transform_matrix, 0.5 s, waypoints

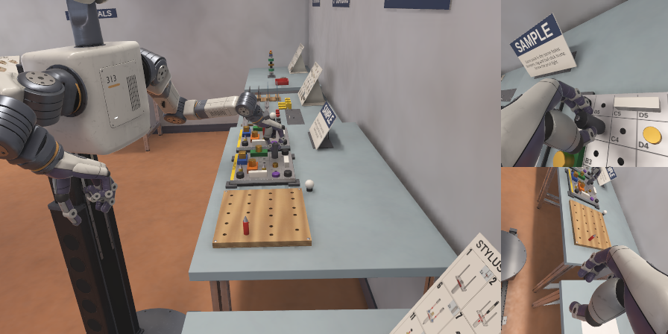R 295 -382 254, 0 1 -100, 26 97 1, 39, tips 15 20 124, 24 74 126, 6 74 125, -10 40 66, -22 39 59. L 402 530 60, 2 3 -100, -63 -77 -3, 18, tips 16 -32 123, 24 -64 125, 6 -66 124, -10 -40 60, -21 -40 54. Base. Camera 792 -872 589, -31 87 -39, 95 31 -5
right matrix: -0.967 0.256 -0.002 0.295 0.256 0.967 0.006 -0.382 0.003 0.005 -1.000 0.254; gripper: 0.039; thumb: 0.015 0.020 0.124; index: 0.024 0.074 0.126; middle: 0.006 0.074 0.125; ring: -0.010 0.040 0.066; little: -0.022 0.039 0.059
left matrix: 0.775 -0.632 0.022 0.402 -0.632 -0.774 0.025 0.530 0.001 -0.034 -0.999 0.060; gripper: 0.018; thumb: 0.016 -0.032 0.123; index: 0.024 -0.064 0.125; middle: 0.006 -0.066 0.124; ring: -0.010 -0.040 0.060; little: -0.021 -0.040 0.054
base: 0.000 0.000 0.000

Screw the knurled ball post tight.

right matrix: -0.965 0.262 -0.004 0.295 0.262 0.965 0.013 -0.381 0.008 0.012 -1.000 0.254; gripper: 0.040; thumb: 0.015 0.019 0.124; index: 0.023 0.074 0.126; middle: 0.007 0.074 0.125; little: -0.021 0.040 0.059
left matrix: -0.011 -0.999 0.031 0.400 -1.000 0.010 -0.006 0.531 0.006 -0.031 -1.000 0.059; gripper: 0.001; thumb: 0.018 -0.058 0.113; index: 0.022 -0.050 0.121; middle: 0.006 -0.053 0.119; ring: -0.010 -0.042 0.056; little: -0.021 -0.041 0.051
